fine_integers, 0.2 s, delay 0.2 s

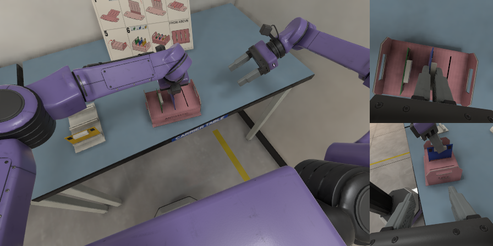R 480 -352 158, 4 82 -57, 100 -5 0, 64. L 541 -128 104, 38 -3 -93, -6 -100 1, 11. Base. Head -20 60. Camera 113 -23 614, 47 -17 -87, -34 -94 0
48024,-35203,15792,-16927,-16033,-8823,6431,54140,-12759,10374,30591,-914,6002,1141,0,0,0,-3489,10519

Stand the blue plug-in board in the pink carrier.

48006,-35168,15819,-16930,-16037,-8822,6431,53856,-12816,9699,30445,-897,6409,0,-16,0,0,-3485,10517
